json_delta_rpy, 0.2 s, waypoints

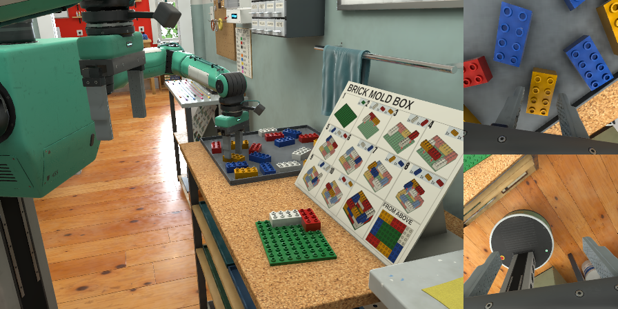R 382 -240 306, 0 0 -100, 0 -100 0, 110. L 422 388 36, -2 0 -100, -46 -89 1, 44. Base. Camera 649 -786 451, -18 92 -33, 98 18 -5

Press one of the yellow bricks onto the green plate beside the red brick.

{"right": {"position": {"x": -0.3, "y": -0.1, "z": 0.5}}, "left": {"position": {"x": -0.1, "y": -0.1, "z": -8.9}, "rotation": {"roll": 0.0, "pitch": -0.1, "yaw": 0.0}}}
